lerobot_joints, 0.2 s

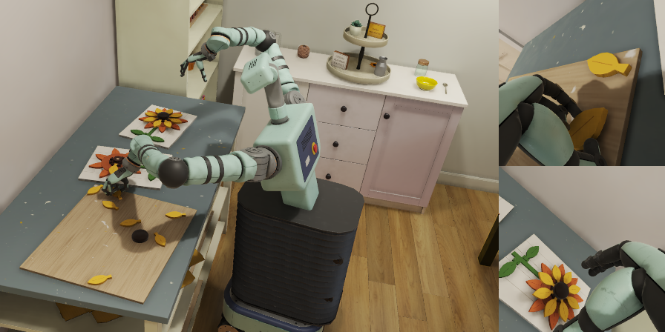R joints 147 68 -82 107 -118 108 -144, 517 -111 299, 0 0 -100, 100 0 0, 81, tips 13 -10 103, 18 89 104, 3 90 105. L joints 106 84 -92 110 -151 102 -101, 586 367 16, 1 1 -100, -57 -82 -2, 17, tips 14 -19 91, 14 -59 91, 5 -37 55. Torso joints 101. Base. Camera -250 1630 1173, 23 -80 -56, -94 -34 10
{"right_j1.pos": 146.6, "right_j2.pos": 68.4, "right_j3.pos": -82.5, "right_j4.pos": 106.6, "right_j5.pos": -117.8, "right_j6.pos": 107.9, "right_j7.pos": -144.3, "right_grip.pos": 100, "right_thumb_x.pos": 12.7, "right_thumb_y.pos": -10.4, "right_thumb_z.pos": 103.3, "right_index_x.pos": 17.8, "right_index_y.pos": 89.0, "right_index_z.pos": 104.3, "right_middle_x.pos": 3.4, "right_middle_y.pos": 89.6, "right_middle_z.pos": 105.3, "left_j1.pos": 105.7, "left_j2.pos": 83.6, "left_j3.pos": -92.4, "left_j4.pos": 110.0, "left_j5.pos": -150.8, "left_j6.pos": 101.8, "left_j7.pos": -101.3, "left_grip.pos": 21, "left_thumb_x.pos": 13.8, "left_thumb_y.pos": -18.5, "left_thumb_z.pos": 90.6, "left_index_x.pos": 14.1, "left_index_y.pos": -59.0, "left_index_z.pos": 91.4, "left_middle_x.pos": 5.0, "left_middle_y.pos": -36.8, "left_middle_z.pos": 55.3, "t1.pos": 100.9, "forward.pos": 0.0, "left.pos": 0.0, "turn_left.pos": 0.0}

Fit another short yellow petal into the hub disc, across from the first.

{"right_j1.pos": 146.6, "right_j2.pos": 68.4, "right_j3.pos": -82.5, "right_j4.pos": 106.6, "right_j5.pos": -117.8, "right_j6.pos": 107.8, "right_j7.pos": -144.3, "right_grip.pos": 100, "right_thumb_x.pos": 12.6, "right_thumb_y.pos": -10.3, "right_thumb_z.pos": 103.3, "right_index_x.pos": 17.8, "right_index_y.pos": 89.0, "right_index_z.pos": 104.3, "right_middle_x.pos": 3.4, "right_middle_y.pos": 89.6, "right_middle_z.pos": 105.3, "left_j1.pos": 107.4, "left_j2.pos": 82.9, "left_j3.pos": -91.9, "left_j4.pos": 109.7, "left_j5.pos": -150.0, "left_j6.pos": 102.6, "left_j7.pos": -103.5, "left_grip.pos": 2, "left_thumb_x.pos": 13.8, "left_thumb_y.pos": -20.6, "left_thumb_z.pos": 89.2, "left_index_x.pos": 15.0, "left_index_y.pos": -54.2, "left_index_z.pos": 90.2, "left_middle_x.pos": 5.0, "left_middle_y.pos": -36.8, "left_middle_z.pos": 54.5, "t1.pos": 101.0, "forward.pos": 0.0, "left.pos": 0.0, "turn_left.pos": 0.0}
